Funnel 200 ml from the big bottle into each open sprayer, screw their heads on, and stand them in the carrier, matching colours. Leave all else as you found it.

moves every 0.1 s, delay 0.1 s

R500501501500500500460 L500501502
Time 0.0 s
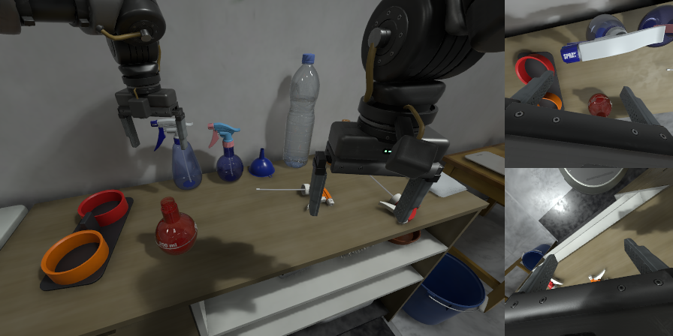C534 R540552307500600500401500510110e588466263 L447557367500600500600500490110e422488310

R499503506501504501460
R496505513503510502460e507506509
R493508525506521504460e512514524
R489512537509531506460e509516529
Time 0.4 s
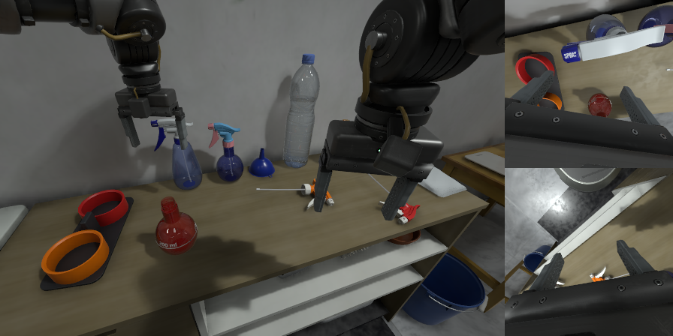C534 R538554313497600506404495529069e590469268 L447557367500600501600500490110e422488310

R486514547511540509473e503515528
R484515551513544511500e497513525 L500502501
R484515553513546514500e496513524
R484515553512545517500e496514524
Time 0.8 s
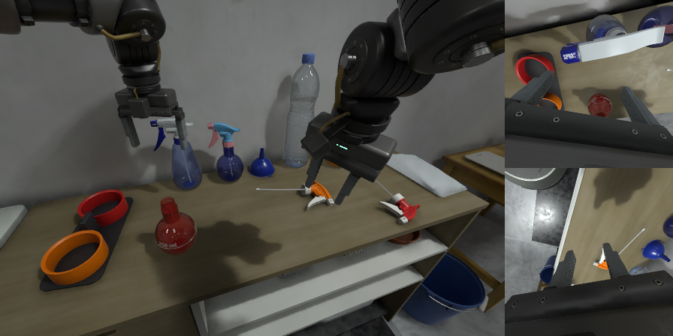C534 R533559330492597523433477570046e590475280 L447557367500600500599500490110e422488310

R484516554511544520500e496517524
R484516553510543522500e495518524
R483515553509542524500
R483514553509541526500
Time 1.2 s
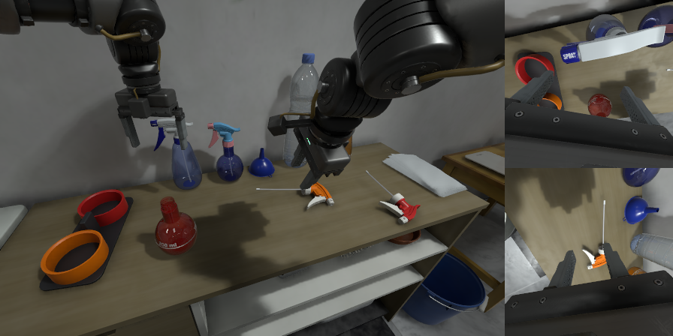C534 R526565353484588545501454589046e588483291 L447557367500600500600500490110e422488310

R483514553508540528500
R484514553507538530500
R485514553507537533500
R484514553506536535500
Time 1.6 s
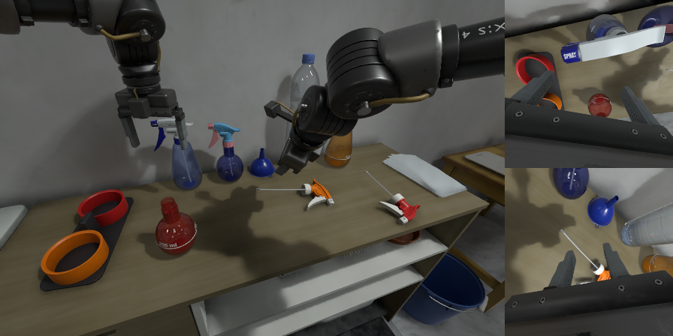C534 R520570374479575563562461568046e586496303 L447557367500600500600500490110e422488310

R484513551505532535500e496533523
R485513549505529535500e495534522
R488511541505524530500
R491508530503518523500
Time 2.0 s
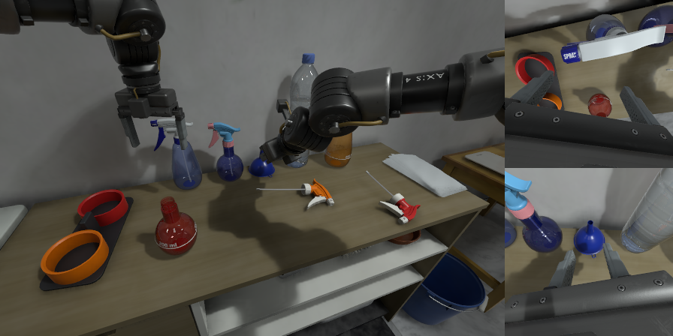C534 R515574391475561576593492536046e584510312 L447557367500600500600500490110e422488309

R494504518502510514500
hold
hold
hold
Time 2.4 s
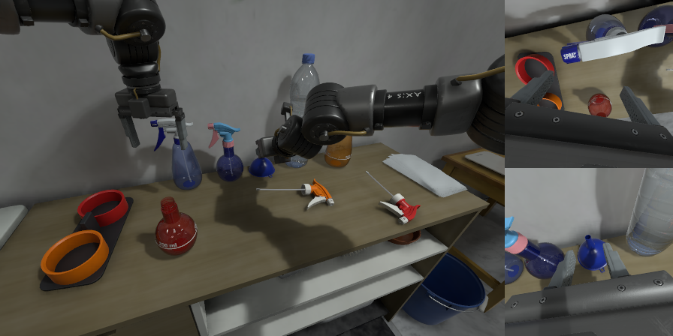C534 R513575394475558578595500531046e583514315 L447557367500600500600500490110e422488310

hold
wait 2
R500503502
hold
R500504502
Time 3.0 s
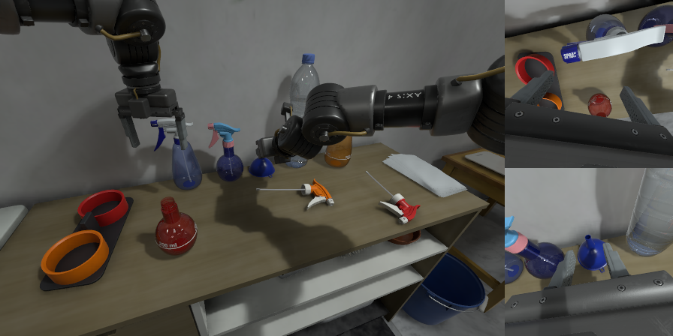C534 R513575394475557578595500531046e583515315 L447557367500600500600500490110e422488310

hold
hold
hold
R498504506
R496508512
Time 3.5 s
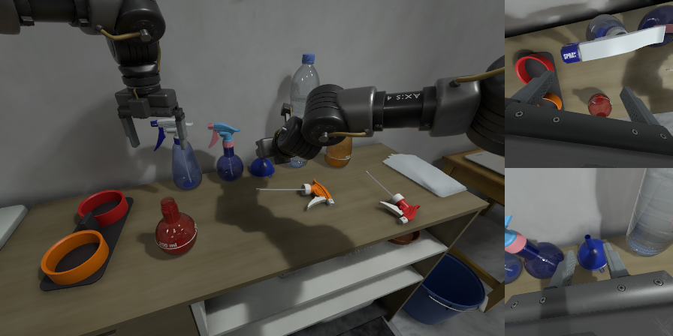C534 R513575395475557578595500531046e583515315 L447557367500600500600500490110e422488310

R494514519
R493517524
R493517523
R494514519500500501500
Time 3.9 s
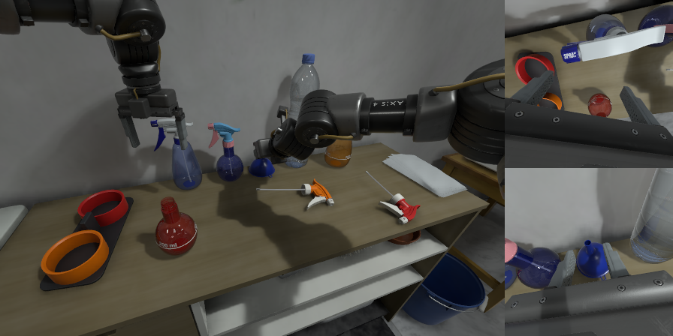C534 R511580401475558578595500531046e578521318 L447557367500600500600500490110e422488310

R496510512
R498506508
hold
R500502502500500500467
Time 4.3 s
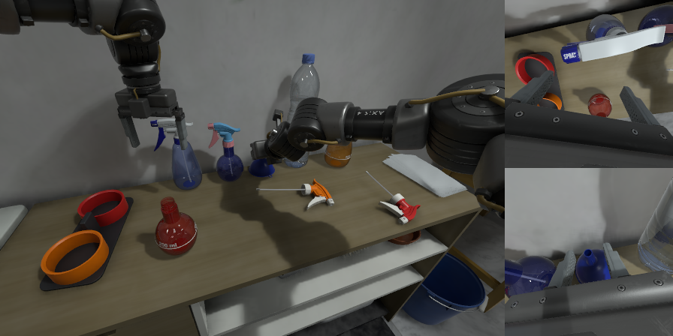C534 R509583406474558578595501531046e576524319 L447557367500600500600500490110e422488310

hold
hold
hold
hold
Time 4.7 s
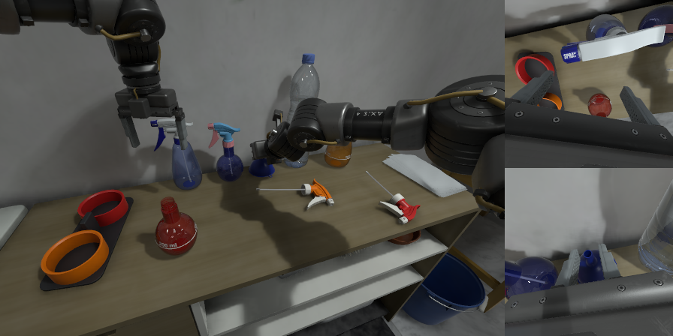C534 R509583406474557578595500531015e576524319 L447557367500600500600500490110e422488310

hold
R500501501 L501501500
R500497501 L507500495502504498500
R500491500 L515498489505508496500
R501482494 L528495479511516493500
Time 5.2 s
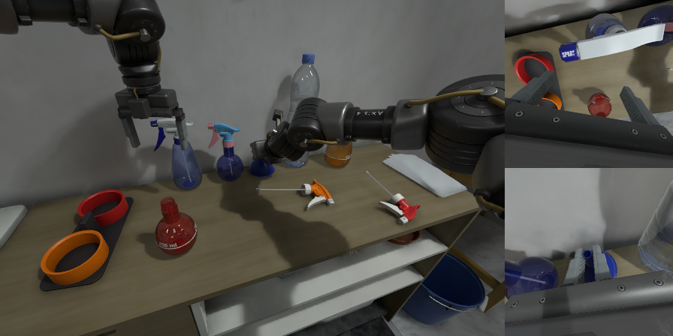C534 R509582406474557578595501531015e576523319 L449557365501600502599499487110e417487308

R502473484 L541493472516523490500
R505465469500501501500e515463483 L551490470521529489500e457497475
R507462457499501503500e522458478 L555488474524531489500e467498479
R510461450495503510500 L556487481527532491500e477498484
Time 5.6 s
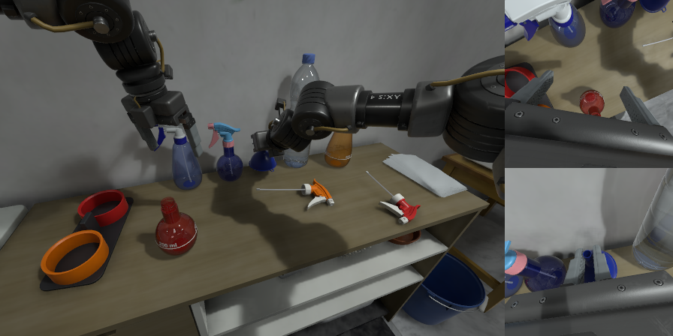C534 R511570397474557578595501530015e582511313 L465553355517596522589494455110e403486300

R512462449490506519500 L555487488529531493500
R512466455484510531500 L553487496532530495500
R512471462478513539500 L552487503533528496500
R512475471473515543500 L548487512533525498500e507501506
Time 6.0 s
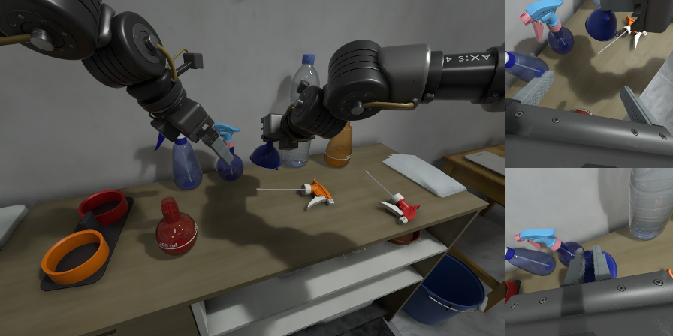C534 R515555378464559573592534519015e599506306 L486547350540579547563514424110e401487300

R512479478470515543500 L543488517532521500500
R513484488469515541500e540518488 L532491518526516501500
R513488495470514536500 L521494515518511501500
R510494501475510527500 L510498510509505500500
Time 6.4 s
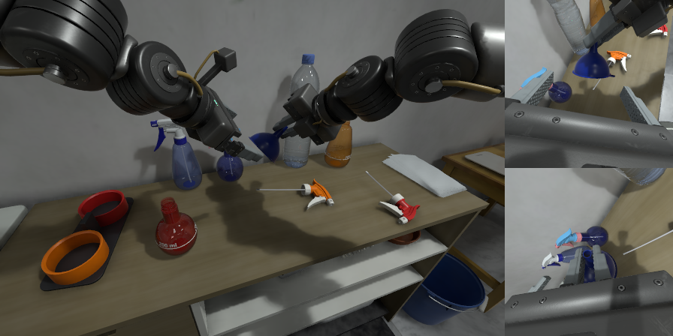C534 R520547369444558559559578479015e615513301 L501542355554558561542545421110e404489305

R506497504482506519500 L503500505
R503500504490503510500
hold
hold
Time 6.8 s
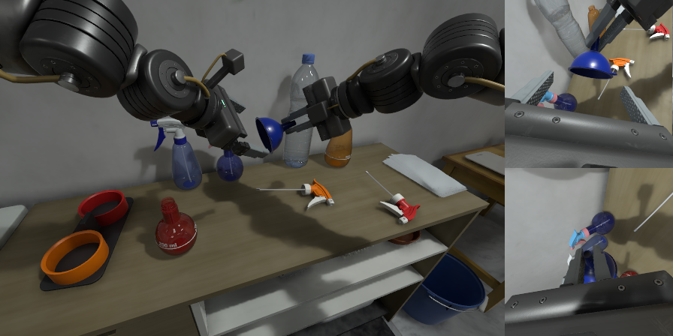C534 R522545370435556552537582457015e618517301 L503542357556554563540549422110e405490305

hold
hold
L500502502
L500502502
L503505504
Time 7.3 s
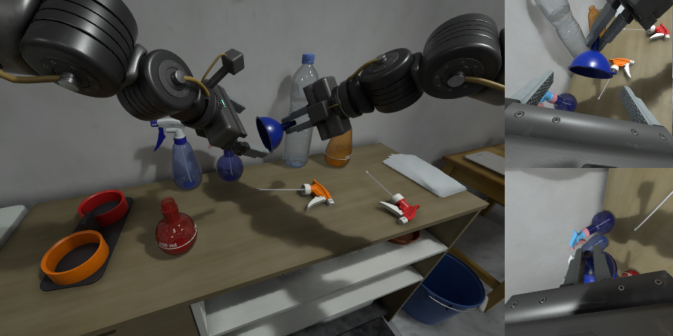C534 R522545370435556552537582457015e618517301 L503542357556554563540548422110e405490305

L507509508501500499500
L513514514
L516517517500500499500
L516516517
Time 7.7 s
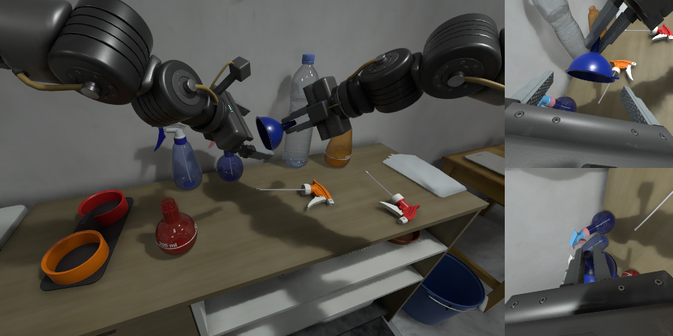C534 R522545370435556552537582457015e618517301 L507546361556553563541549423110e409493310

L513513514
L508509510
L504506506
hold
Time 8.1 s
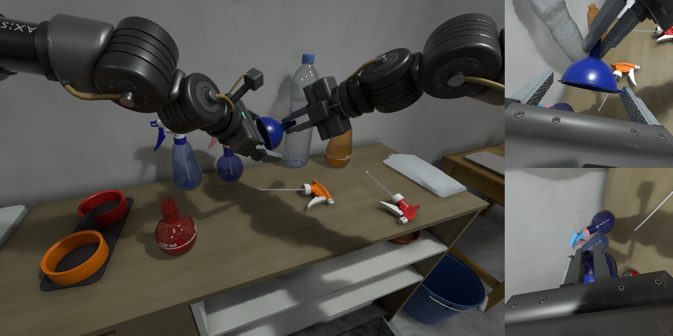C534 R522545370435556552537582457015e618517301 L511549365557553563541548423110e413496314

L500502502
hold
L500502501500500500471
hold
hold
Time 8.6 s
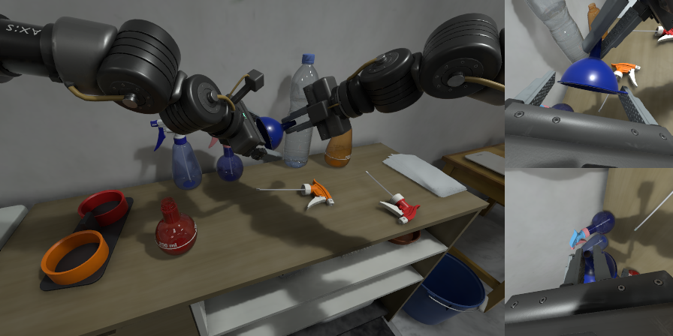C534 R522545370435556552537582457015e618517301 L511550365557553563541548423090e413496314

hold
hold
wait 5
L500503502
hold
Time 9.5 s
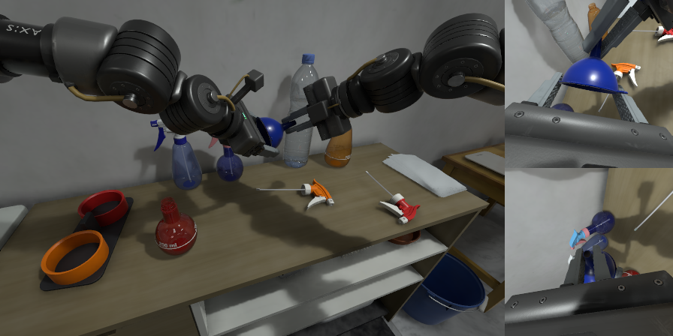C534 R522545370435556552537582457015e618517301 L511550365557553563541548423083e413496314

hold
hold
hold
R500501500500500500531
hold
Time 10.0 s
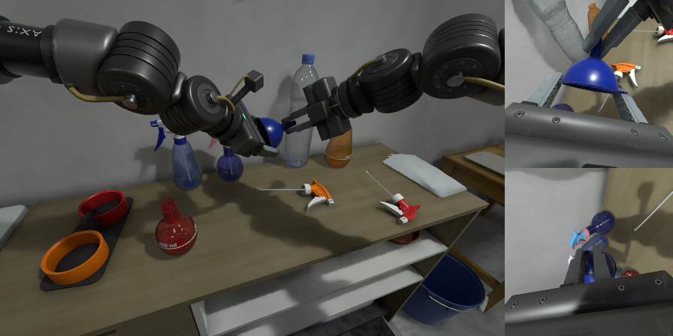C534 R522545370435556552537582457015e618517301 L511550365557553563541548423083e412496314

hold
hold
hold
hold
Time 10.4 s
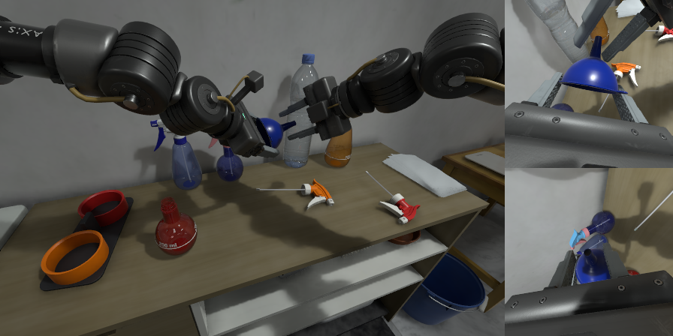C534 R522545370435556552537582457046e618517301 L511550365557553563541548423083e413496314

R502500500
R507496496
R513490491
R520484485
R522483484
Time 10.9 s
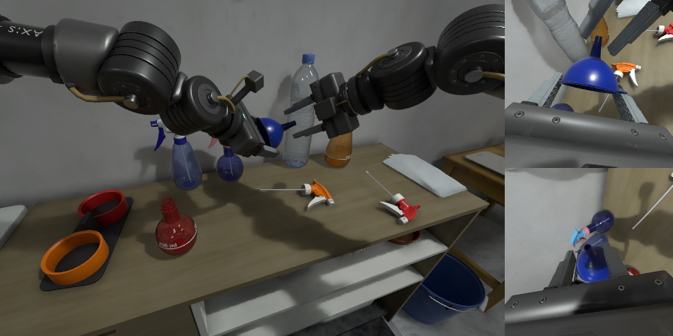C534 R527541366435556552537583457046e622516297 L511550365557553563541548423083e413496314

R517486487
R511492493
L500502502
hold
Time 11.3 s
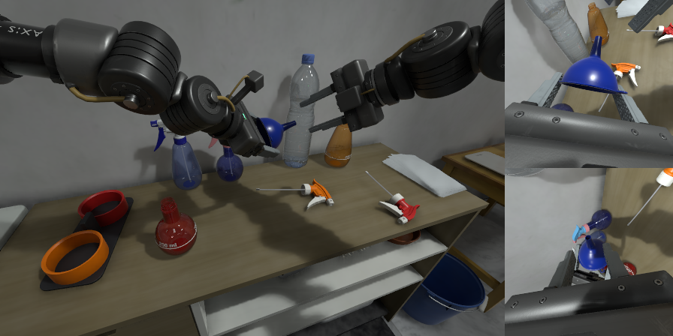C534 R532536362435556552537582457046e626514293 L511550365557553563541548423083e413496314

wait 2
L500501501
R500499501 L500499501e500491495
R500494501e502489496 L500494501e500487495
R500488501e502483496 L500488501e499482496
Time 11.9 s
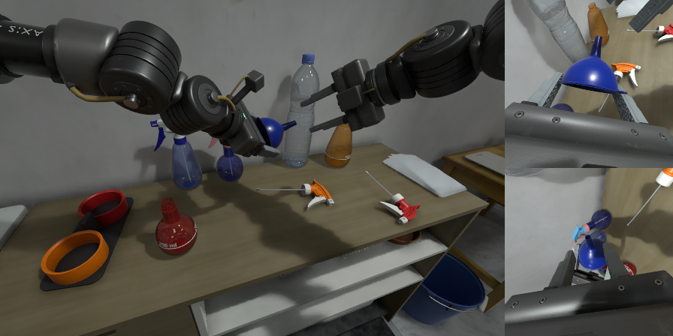C534 R532536362435556552537582457046e626513293 L511550365557553563541548423083e413495314

R500483501e502478497 L500482501e499478497
R500478501e501475497 L500478501e499474497
R500474501e500473497 L500474501e499472496
R500474501e500473497 L500474501e499472496
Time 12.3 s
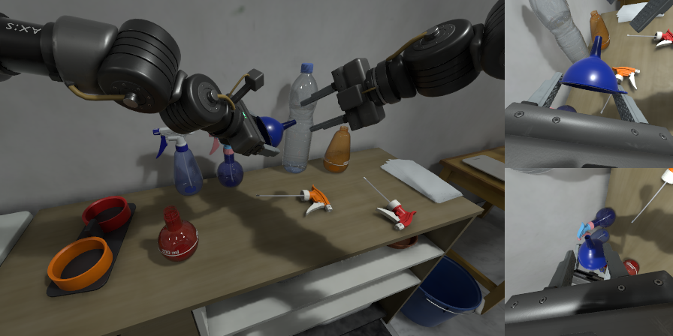C534 R532536362435556552537582457046e626512293 L511549365557553563541549423083e413494313

R499476501e501474497 L500476501e499473496
R499479502e501476497 L500480501e499475497
R500482502e502478498 L500482502e499476497
R500481502e502477497 L500481502e499475497
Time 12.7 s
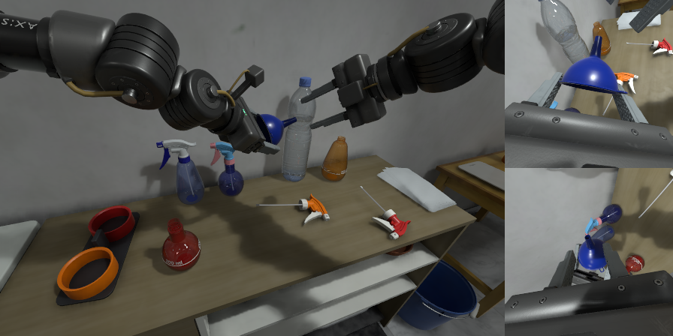C534 R532535362435556552537582457046e626512293 L511548365557553563541548423083e413494313

R500480501e502476497 L500480502e499475497
R500479501e502476497 L500479501e499475497
R500480501e502477497 L500480501e499475497
R500481502e502477497 L500481501e499476497
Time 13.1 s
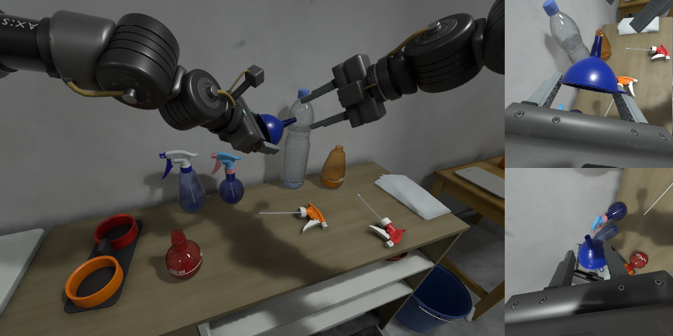C534 R532535362435556552537582458046e626512293 L511548366557553563541549423083e413494313

R500480502e502477497 L500481501e499476497
R500480501e502477497 L500481501e499476497
R500480501e502477497 L500480502e499475497
R500481501e502477497 L500480502e499475497
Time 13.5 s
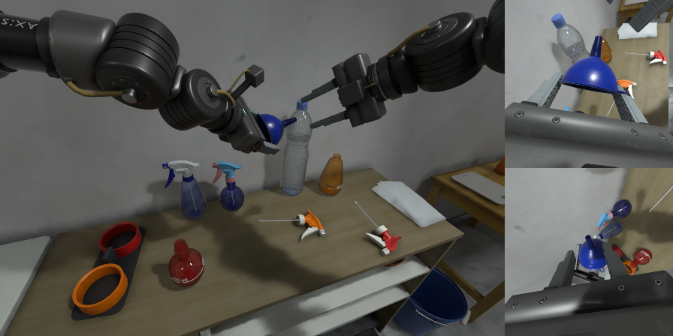C534 R532535362435556552537582457046e626512293 L511548365557553563541548423083e413494313

R500481502e502477498 L500481501e499475497
R500481502e502477498 L500481501e499475497
R500479502e502476497 L500480502e499475497
R500480501e502476497 L500480502e499475497
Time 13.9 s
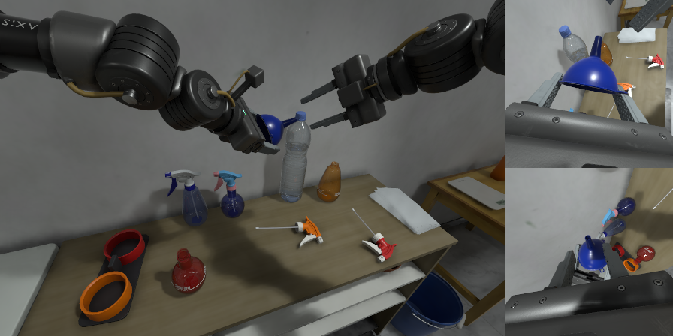C534 R532535362435556552537582457046e626513293 L511548366557553563541548423083e413495313

R499481501e502477497 L500481501e499475497
R500484501e503478498 L500484501e499476498
R500488502e503481498 L500488501e500479499
R500494502e503488498 L500494502e499486499
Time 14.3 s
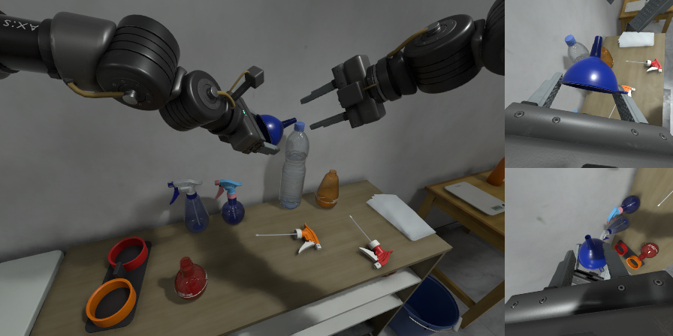C534 R532536362435556552537582457046e626513293 L511549366557553563541549423083e413495314

hold
L500501502
hold
hold
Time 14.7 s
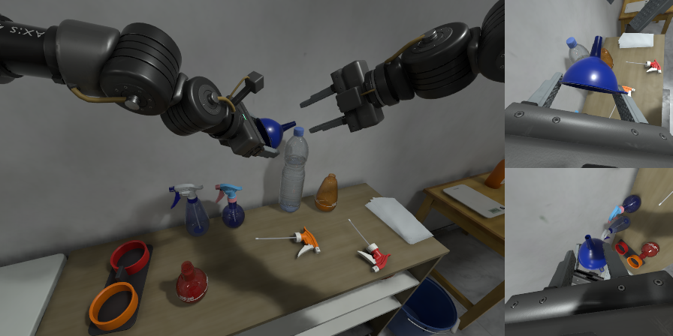C534 R532537362435556552537582457046e626514293 L511550366557553563541548423083e413496314

hold
B500500499
B500500490
B500500473
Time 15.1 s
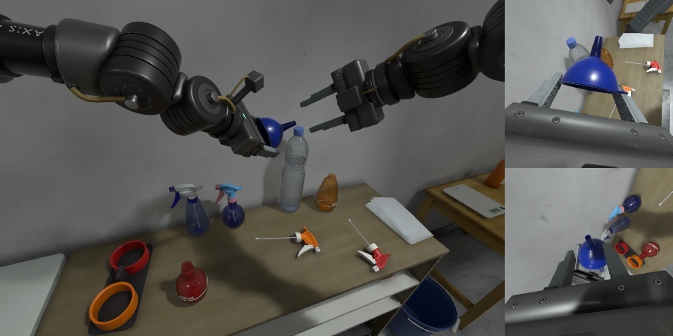C534 R532537362435556552537582457046e627514293 L511550366557553563541548423083e414496315

R502501501 L502501501 B500500454
B500500441
R505501500 L505501501 B500500436
B500500439
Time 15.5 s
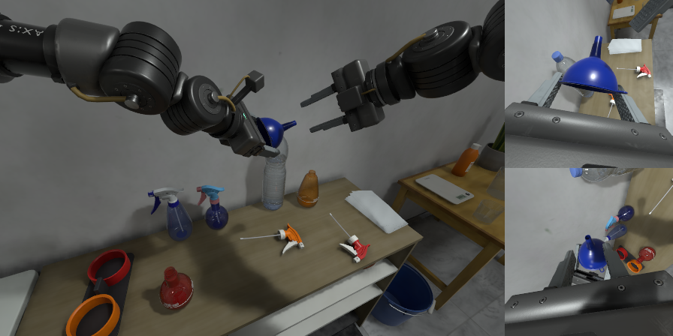C534 R532537362435556552537582457046e628514290 L511550366557553563541548423083e416496316

B500500449
B500500465
R496501502 L496501501 B500500483
hold
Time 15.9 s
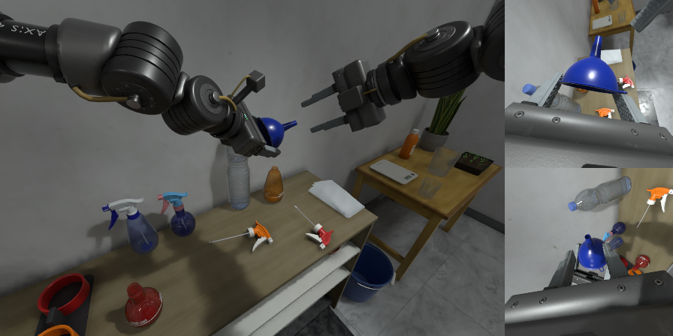C534 R532537362435556552537583458046e626514293 L512550366556553563541549423083e413496315

R496501503 L497501502
R498502502
hold
hold
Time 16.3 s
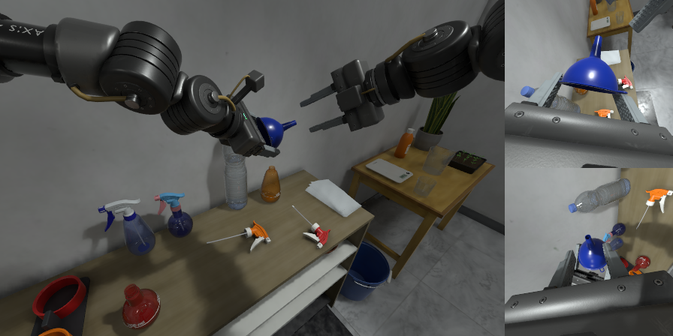C534 R532537362435556552537582457046e626514293 L511550366557553563541548423083e413496314

hold
hold
R499501502
hold
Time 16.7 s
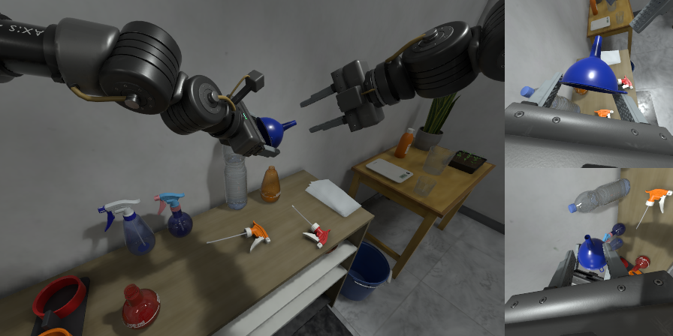C534 R532537362435556552537582457046e626514293 L511550366557553563541548423083e413496314

hold
R506506504506498497500 L492506502504502505500
R513511508514496493500 L482511504508505512500
R527522512524493486500 L471520508515510522500
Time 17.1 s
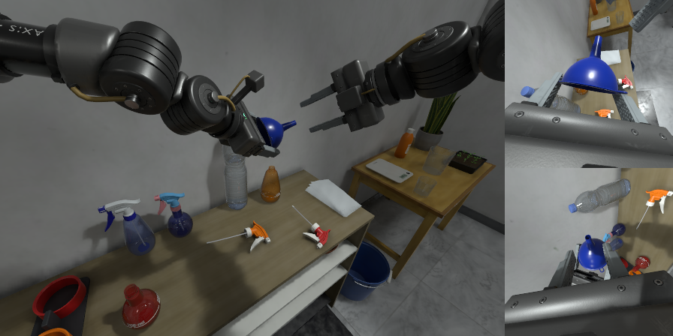C534 R534538363436554555542584466046e628516293 L508552366555554564535555424083e412496314

R539530513532491481540 L468526512520514531500e493497495
R552539510537491476540 L472532516523517538500e505495498
R558544506538491474540 L482533520524518542500e519494503
R559549503538493471540 L494535523523519545500e535496508
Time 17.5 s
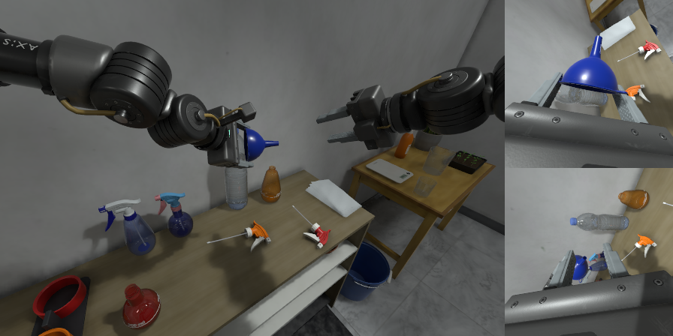C534 R549549367443545569565576504054e642529283 L498561370545557569494579439083e413496314

R553553502537494470540 L504535526521519546500e548497510
R537557503534496469534 L514534528519519546500e561499511
R521559504532498469500 L522533530517520545500e565509514
R498560505526499473500 L533533531514519545500e572517513
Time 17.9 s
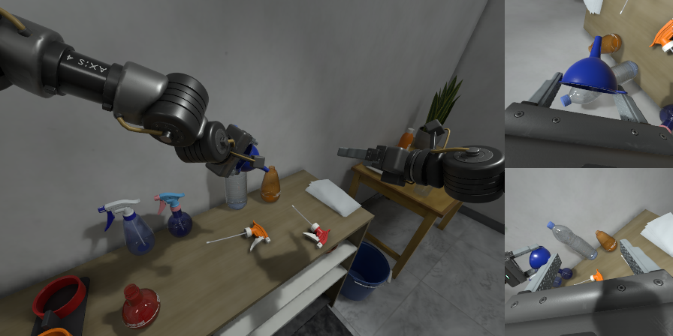C534 R568573367454527584588527539110e651548273 L501575382526558577427564476083e434498321

R478560507520500479500 L542533533512519545500e576527512
R459554509512500488500 L549530531509517541500e577532507
R447551510506500494500 L551526530507515536500e569540506
R439543511502500498500 L542518522505510525500e550536503
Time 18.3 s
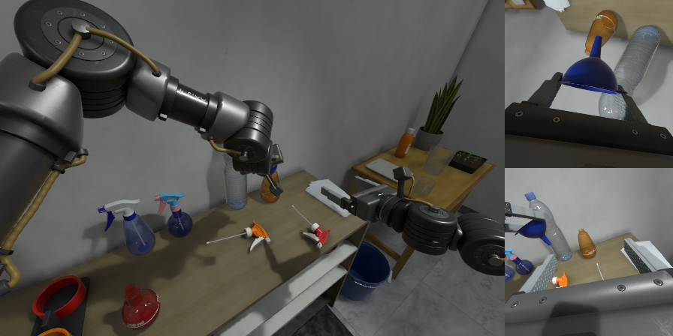C534 R555595370459520589591501542110e642568284 L519586394511558581401515503083e462512324

R433539511 L529512514503506516500e533528501
R429534511 L514506507501503508500e517514499
R426530511
R427527512e437533531 L499501502
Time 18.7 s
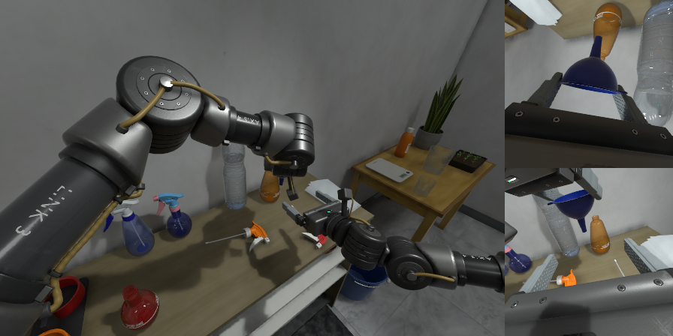C534 R531607373459520589591500542110e621585300 L527589397507558581400499509083e471521325

R428525513e434528527
R431523513e433523522
R436521512e436520516
R449517509
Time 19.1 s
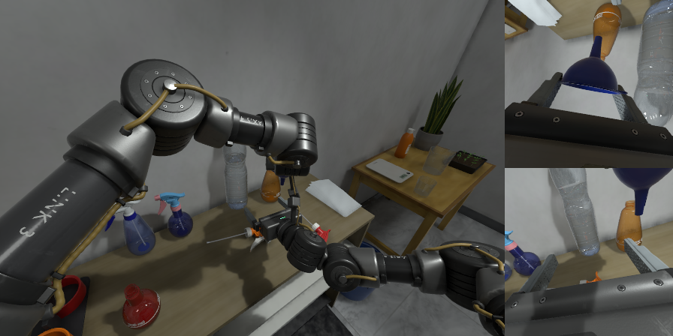C534 R504617378459520589591500542110e595595309 L528589397507558581400500509083e472521325

R464512506
R481507504
hold
hold
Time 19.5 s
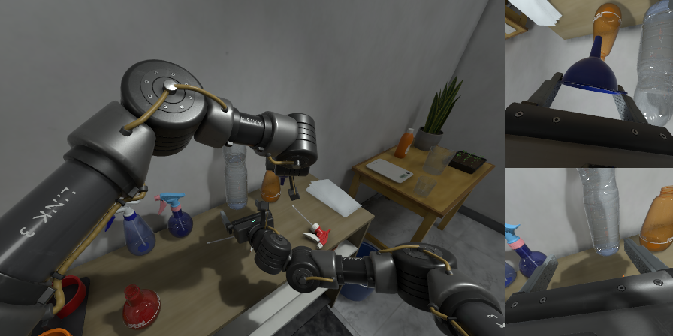C534 R492620380459520589591500542110e586598311 L528589397507558581400500509083e472521325

hold
hold
hold
hold
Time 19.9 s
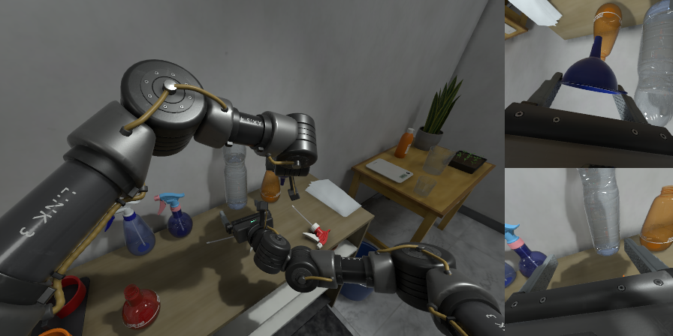C534 R492620380459520589591500542110e586598311 L528589397507558581400500509083e472521325

L500503502
hold
hold
hold
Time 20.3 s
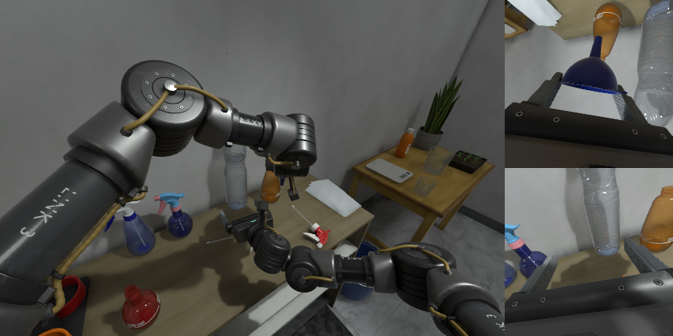C534 R492620380459520589591500542110e586597311 L528590397507558581400500509083e472521325

hold
L499501510e495503503
L497501521e492509506
L494502536
L493503545
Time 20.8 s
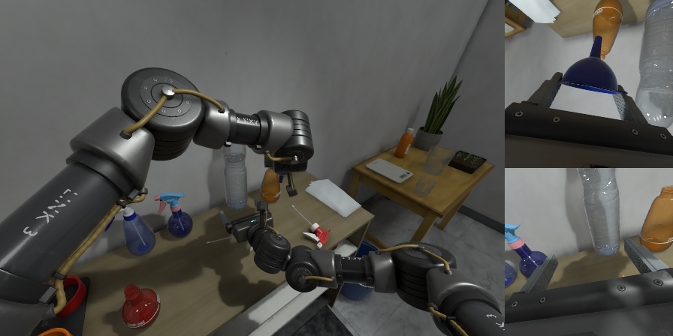C534 R492620380459520589591500542110e586597311 L526589406507558581400500509083e470525327

L492502552e500521506
L493501553e504527505
L494503548e509530502
L494506542
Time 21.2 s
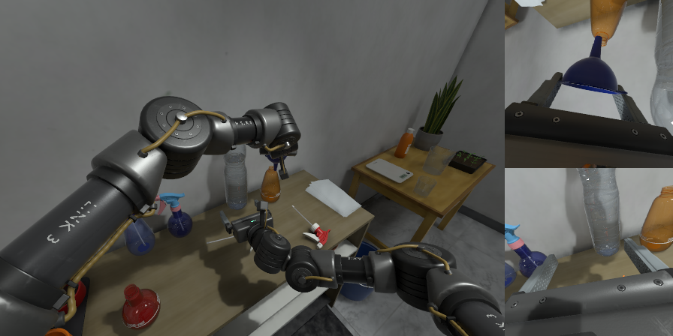C534 R492620380459520589591500542110e586597311 L523589424507558581400500509083e474537329

L497507528
L499507516501500500500
hold
hold
